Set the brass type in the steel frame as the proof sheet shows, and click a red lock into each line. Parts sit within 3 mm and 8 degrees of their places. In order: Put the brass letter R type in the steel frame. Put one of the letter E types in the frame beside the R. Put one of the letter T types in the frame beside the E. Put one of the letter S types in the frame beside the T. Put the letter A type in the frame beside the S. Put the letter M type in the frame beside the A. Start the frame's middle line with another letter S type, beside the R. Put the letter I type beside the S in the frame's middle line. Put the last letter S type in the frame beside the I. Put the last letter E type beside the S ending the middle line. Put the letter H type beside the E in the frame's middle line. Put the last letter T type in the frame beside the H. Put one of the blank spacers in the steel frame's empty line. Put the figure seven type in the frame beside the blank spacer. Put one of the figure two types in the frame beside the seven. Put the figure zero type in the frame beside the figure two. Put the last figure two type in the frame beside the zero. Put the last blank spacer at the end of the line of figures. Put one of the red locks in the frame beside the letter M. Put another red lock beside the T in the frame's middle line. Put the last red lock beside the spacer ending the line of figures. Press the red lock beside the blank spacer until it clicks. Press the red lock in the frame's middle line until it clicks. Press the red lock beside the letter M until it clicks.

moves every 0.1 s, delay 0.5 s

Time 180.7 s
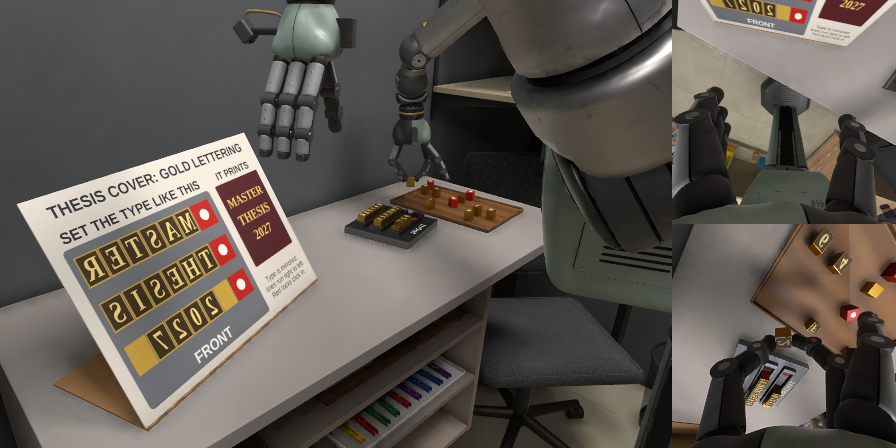C523 R545594550505600500600495493013t500483644i523587641m500514646r477582643e591474513 L492534405500600500538500592126t500576645i523426647m500426647r477426647e498453329

R496503463500516500500
R498503471499512500500
R499503480499508500500
R499501490500504500500i500498501
R500500496500502500500
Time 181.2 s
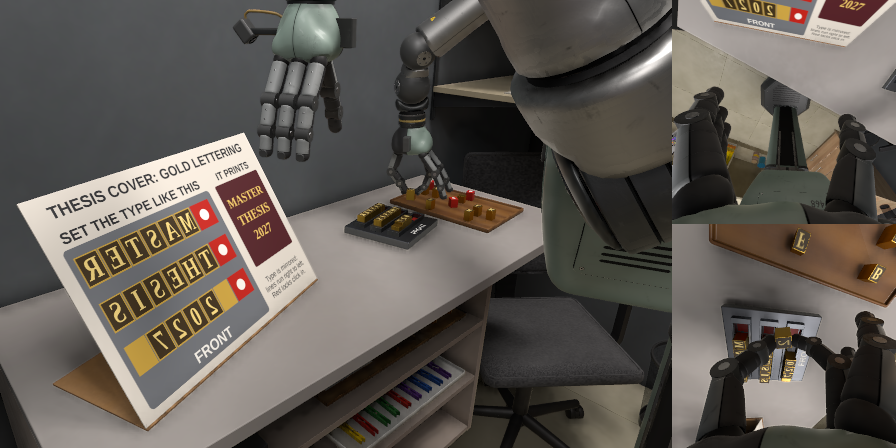C523 R542595526505600498591495459013t500483644i523583643m500514646r477578645e596474513 L492534405500600500538500592126t500576645i523426647m500426647r477426647e498453329

hold
hold
hold
hold
hold
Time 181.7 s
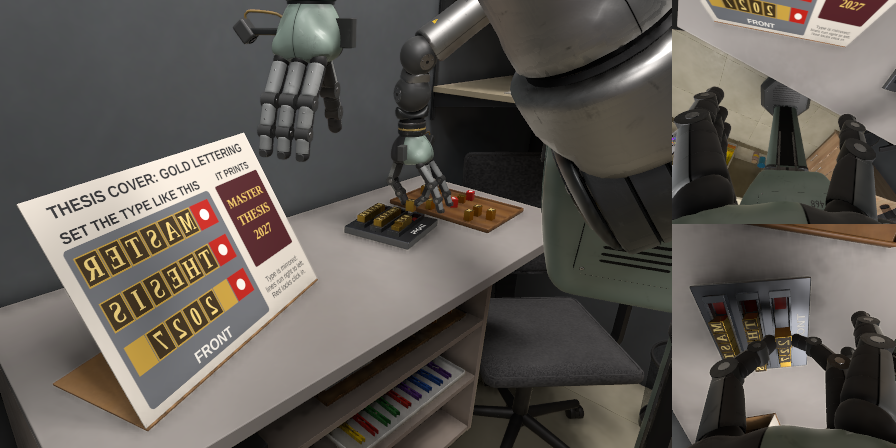C523 R541596517505600497585494447013t500483644i523580645m500514646r477578645e595475514 L492534405500600500538500592126t500576645i523426647m500426647r477426647e498453329

R500500499
R500502498502500501500
R500503498
R501504497
R501505498501500500500
R501505498
R500504498
R500504498
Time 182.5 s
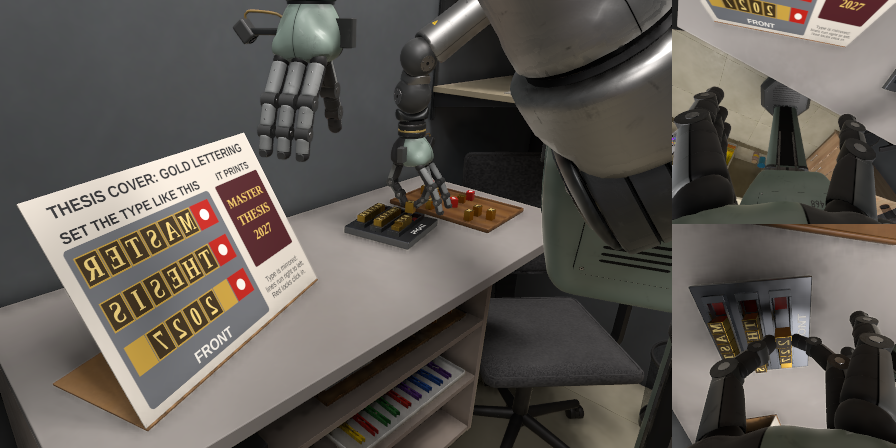C523 R541598517504600498585495447013t500483644i523579645m500514646r477578645e595476514 L492534405500600500538500592126t500576645i523426647m500426647r477426647e498453329

R501504499
R501504499
R500504498e493501500
R500504498
R500503498
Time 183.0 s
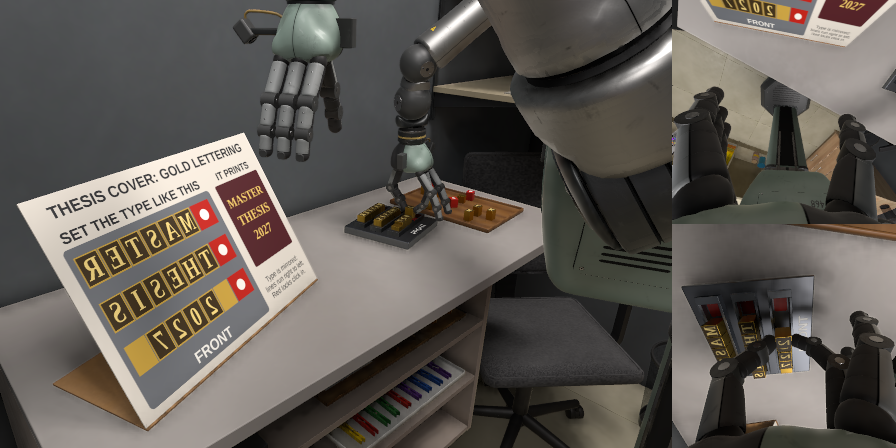C523 R541601517504600499585496447013t500483644i523579645m500514646r477578645e593477515 L492534405500600500538500592126t500576645i523426647m500426647r477426647e498453329

R500502498
R501501498
R501500499
hold
hold
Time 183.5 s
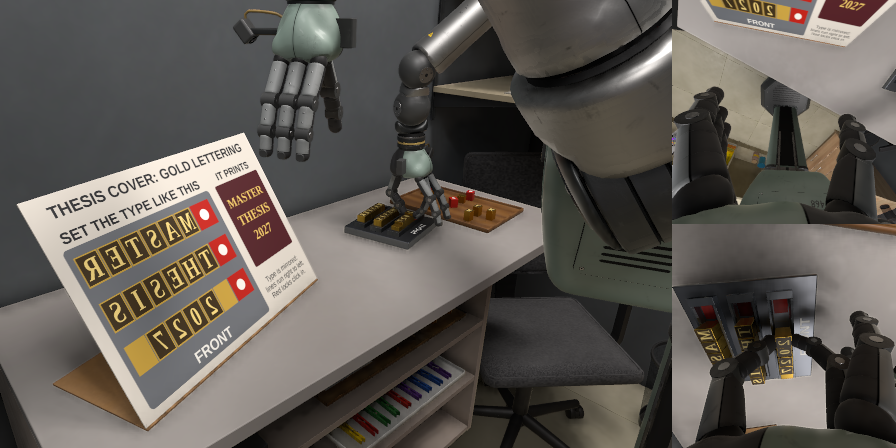C523 R541604517504600499585496447013t500483644i523579645m500514646r477578645e591478516 L492534405500600500538500592126t500576645i523426647m500426647r477426647e498453329

Rt500512496m500483493
Rt500505498m500493497
Rt500499500m500500501
Rm500501500
Rt500499500
Rt500499500m500500499
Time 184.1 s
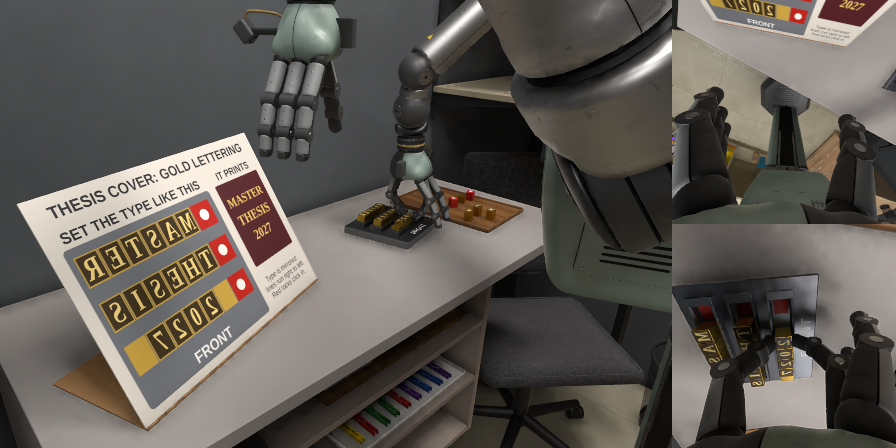C523 R541604517504600499585496447014t500483644i523579645m500515646r477578645e591479516 L492534405500600500538500592126t500576645i523426647m500426647r477426647e498453329

Rt500498500m500502500
Rt500497500m500502500
Rt500498500
Ri500509495m500502500r500509495
Rm500501500
R501494499
R501488499
R503486501i500507495r500508495
R506486504t500499500i500510493m500501500r500512492
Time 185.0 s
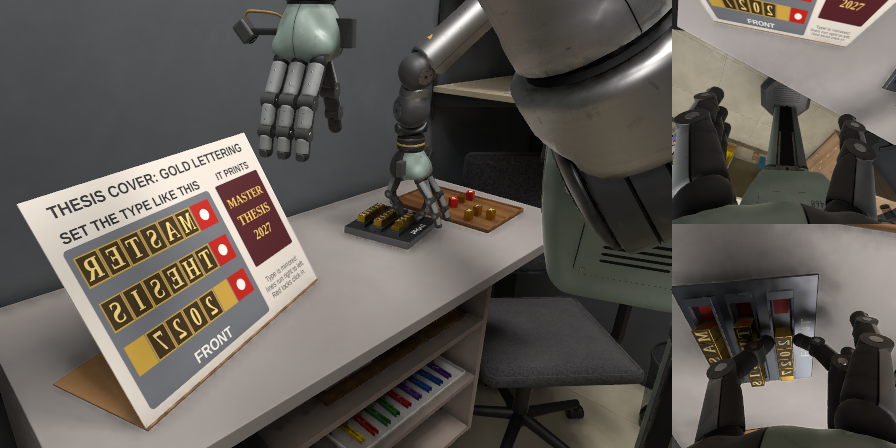C523 R541604517504600499585496447022t500479645i523581644m500519646r477579645e591479516 L492534405500600500538500592126t500576645i523426647m500426647r477426647e498453329

R513489514i500511492r500512491
R523492526500499500500i500509493r500509493
R530495533i500506495r500506495
R534498538499500500500
R534499539i500502498e516500498
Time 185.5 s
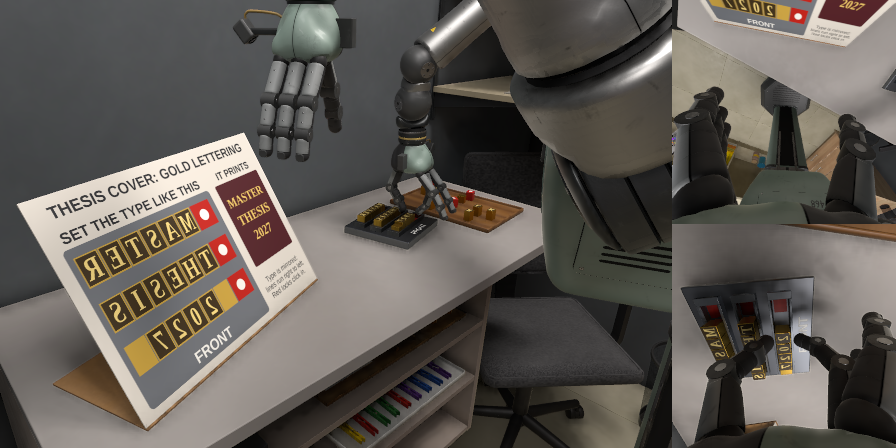C523 R542599518504600499585496447023t500479645i523592637m500519646r477592637e595476515 L492534405500600500538500592126t500576645i523426647m500426647r477426647e498453329

R535499539500500499500r500501499
R534499538
R534501538
R534504538r500501500
R532506536500499500500
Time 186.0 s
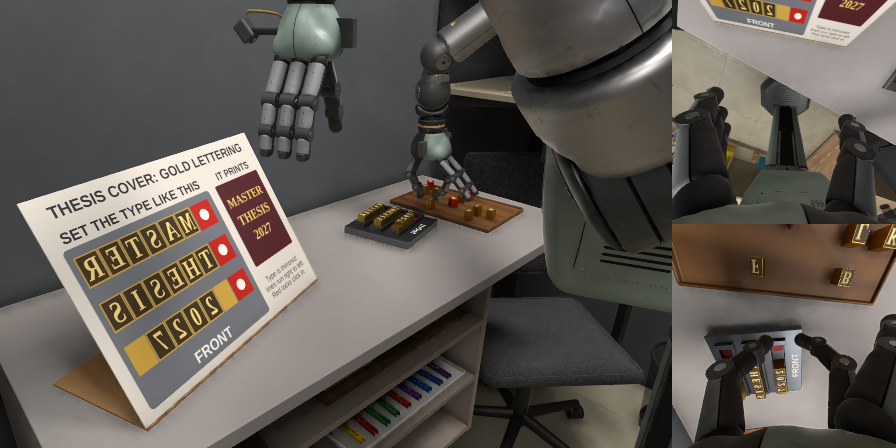C523 R558598536504600497585496447024t500478645i523602630m500520646r477601630e608476514 L492534405500600500538500592126t500576645i523426647m500426647r477426647e498453329

R526508528
R520508521
R512505512
R506503505
hold
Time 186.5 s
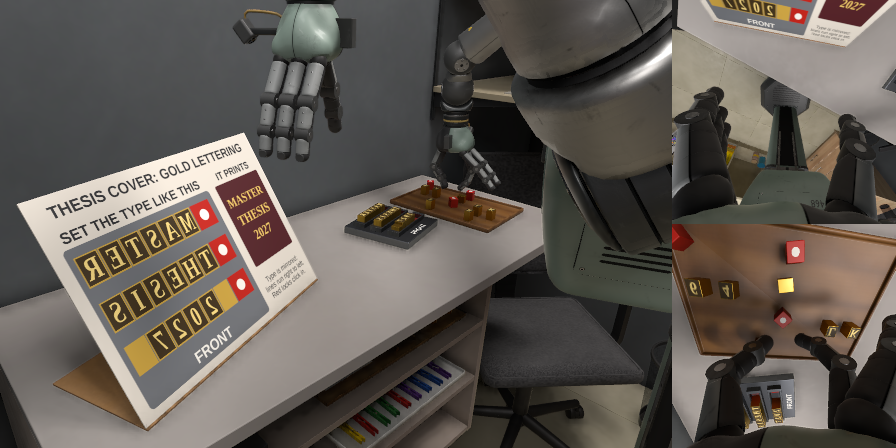C523 R576599557504600497585495448024t500478645i523602629m500520646r477603629e612478514 L492534405500600500538500592126t500576645i523426647m500426647r477426647e498454329

R501499499
hold
hold
hold
R500502499
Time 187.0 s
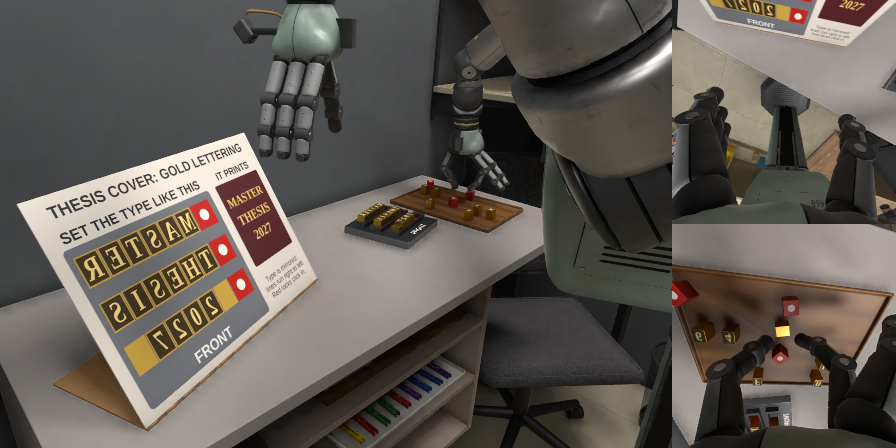C523 R582603564504600497585495448024t500478645i523602629m500520646r477603629e612482516 L492534405500600500538500592126t500576645i523426647m500426647r477426647e498454329

R500506499
R501510499
R501511499
R501509499
R501506499500501500500
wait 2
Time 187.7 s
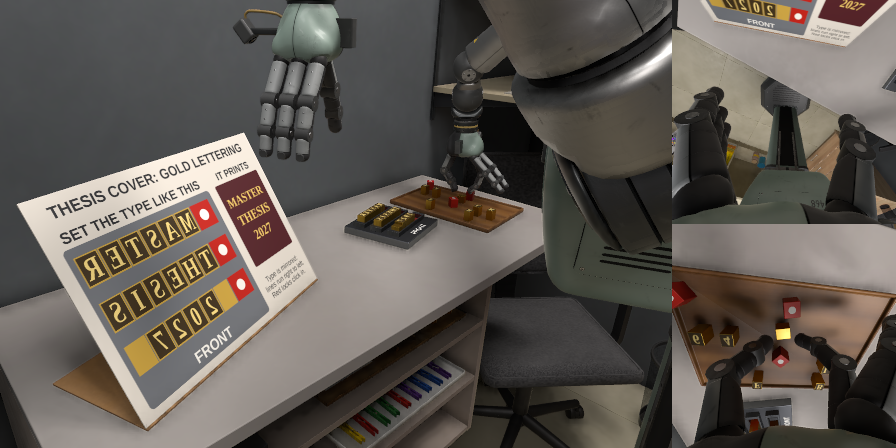C523 R581605564504600497585495448024t500478645i523602629m500520646r477603629e612484517 L492534405500600500538500592126t500576645i523426647m500426647r477426647e498454329

hold
Rt500503500m500497500
Rt500504500m500496500
Rt500504500m500496500
Rt500504500m500496500
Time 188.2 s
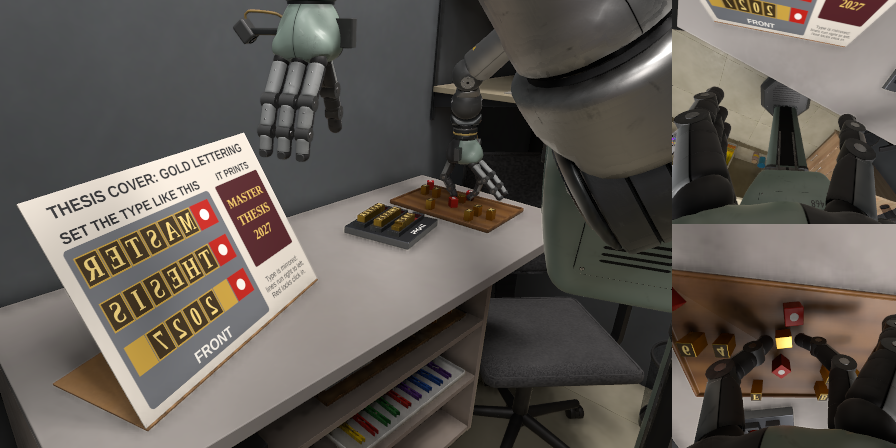C523 R582609564504600497585495448024t500478645i523602629m500520646r477603629e612486518 L492534405500600500538500592126t500576645i523426647m500426647r477426647e498454329

Rt500504500m500496500
Rt500502499m500496498
Rt500507497i500497503m500488495r500497502
Rt500512495i500495504m500480491r500494505
R500495498t500514494i500494505m500479491r500494505
R500486498t500514494i500494505r500494505
R499478497i500494505r500494505
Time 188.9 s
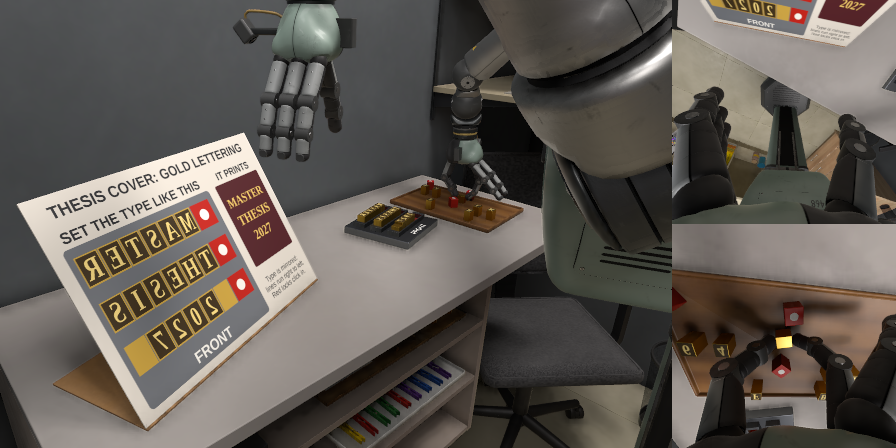C523 R582609564504600497585495448016t500482645i523602629m500516647r477603629e612486518 L492534405500600500538500592126t500576645i523426647m500426647r477426647e498454329

R497473495i500493505r500493505
R491475487i500493504r500493505
R482480477i500493504r500494504
R475486470i500493504r500494503
R470491465i500493504
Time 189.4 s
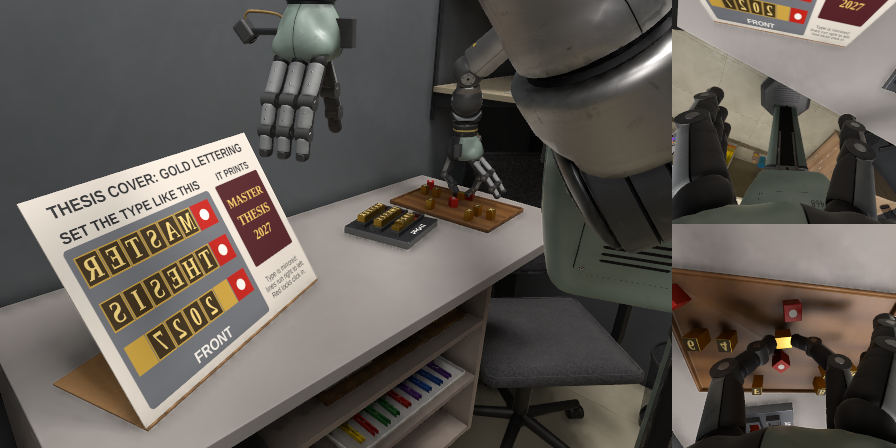C523 R581604564504600497585495448014t500483644i523595635m500514646r477595636e612482516 L492534405500600500538500592126t500576645i523426647m500426647r477426647e498454329

R469495463i500493504r500496502
R469498462i500493503r500495503e487497501
R470500462499500500500r500494503
R469500463
R470501464
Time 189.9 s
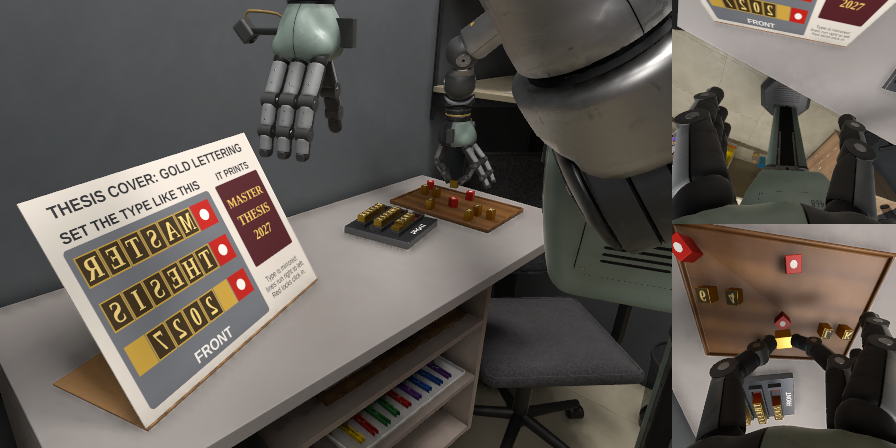C523 R571595552504600497585495448014t500483644i523585642m500514646r477585642e612475512 L492534405500600500538500592126t500576645i523426647m500426647r477426647e498454329

R471502465
R475503468
R481503475
R488502484
R494501492
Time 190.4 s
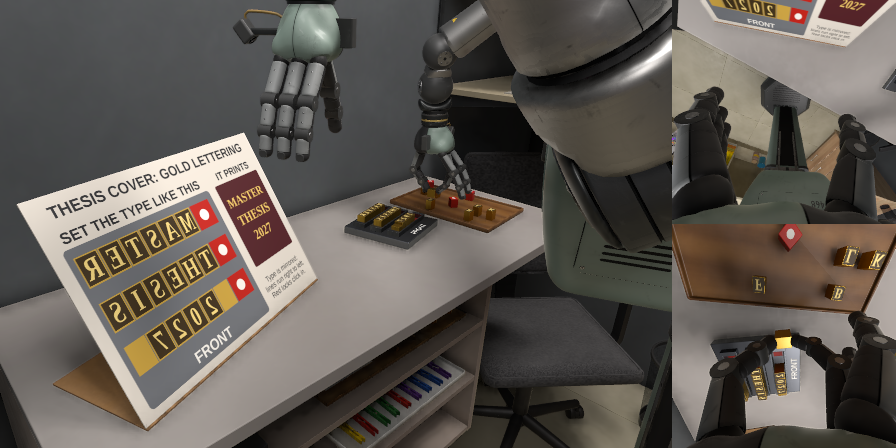C523 R553595532505600497585494448014t500483644i523578645m500514646r477579645e604475513 L492534405500600500538500592126t500576645i523426647m500426647r477426647e498453329

R498500496
hold
hold
hold
hold
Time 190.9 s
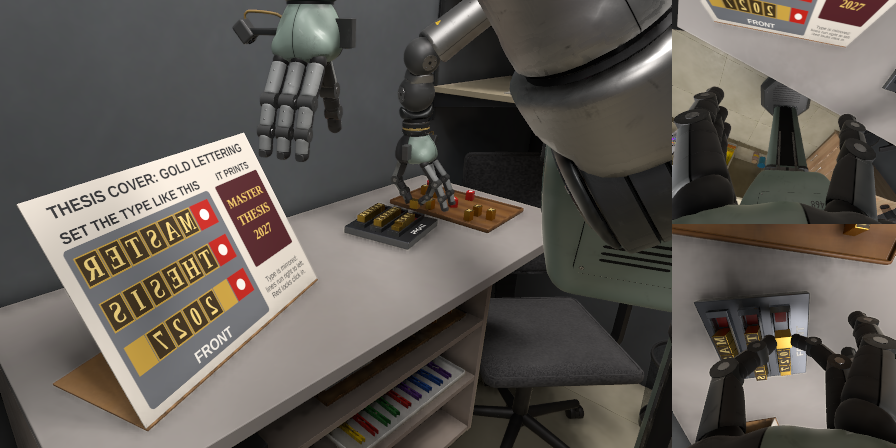C523 R544597521505600497585494448014t500483644i523578645m500514646r477578645e597476514 L492534405500600500538500592126t500576645i523426647m500426647r477426647e498453329

hold
R501500499501501500500
R501502498503502500500
R501504498503502499500
R500505498
R500505499501500500500
R500504499
R501504498
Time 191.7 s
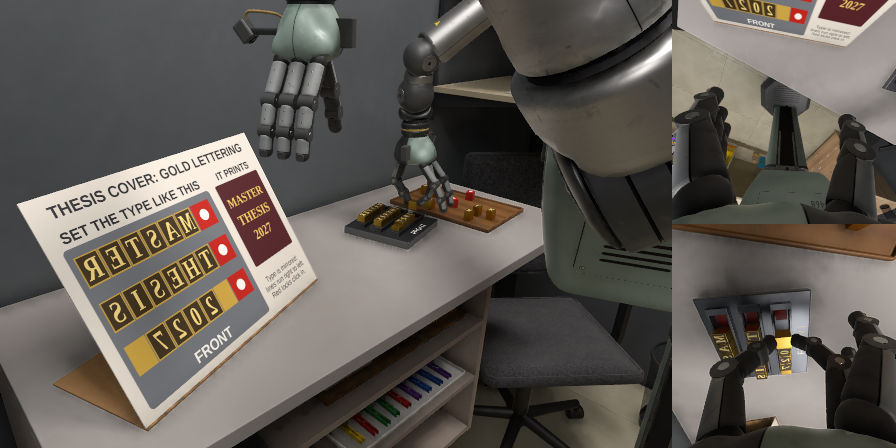C523 R544598521505600498584495447014t500483644i523578645m500514646r477578645e597476515 L492534405500600500538500592126t500576645i523426647m500426647r477426647e498453329

R501504498
R501504498
R500504498
R500504498
R500504498
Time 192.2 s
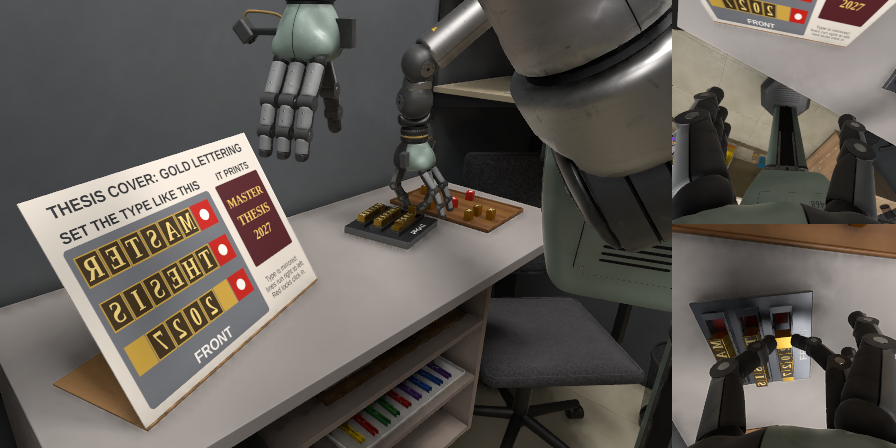C523 R544601521506600500584495446014t500483644i523578645m500514646r477578645e594477515 L492534405500600500538500592126t500576645i523426647m500426647r477426647e498453329

R500503498
hold
R501500499
hold
hold
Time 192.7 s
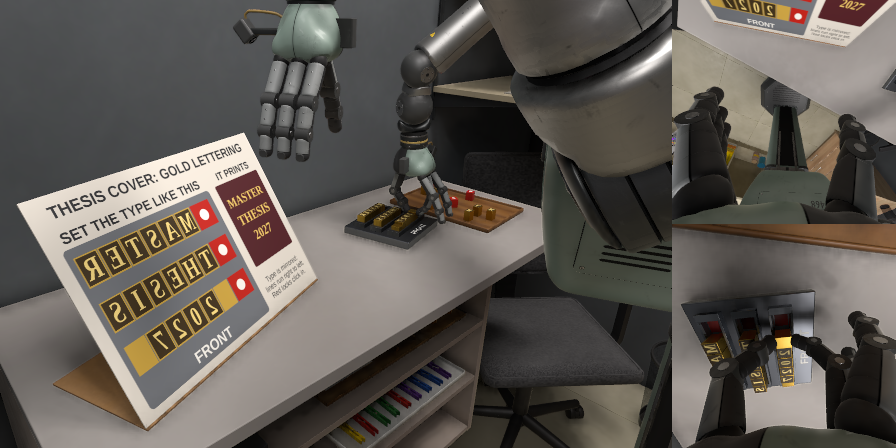C523 R543604520506600500584495446014t500483644i523578645m500514646r477578645e593479516 L492534405500600500538500592126t500576645i523426647m500426647r477426647e498453329

hold
Rt500508497m500489496
Rt500501500m500499500
Rt500499500m500501500
hold
Rt500499500m500500499
Rm500500499
